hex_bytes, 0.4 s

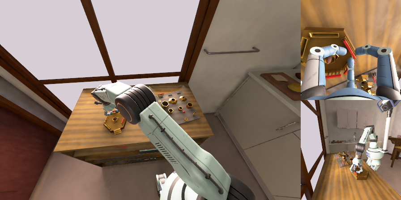R -290 662 444, -2 98 18, 59 -13 79, 24, tips 0 -20 132, 18 10 132, -17 9 132. Base. Head -6 50. Camera 715, 0 77 64, 100 0 0

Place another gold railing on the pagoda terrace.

689B1177588178D877D39800800800800800800800800800800800800800800
